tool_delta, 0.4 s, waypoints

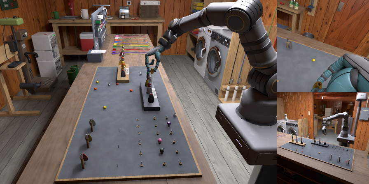R 64 331 854, -2 91 -41, -98 7 20, 5, tips 13 26 105, 13 50 105, 5 37 58. Base. Camera 535, 0 46 89, 100 0 0

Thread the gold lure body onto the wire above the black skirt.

R483503539504498502495t500502499i500498500m500500500 B500500500
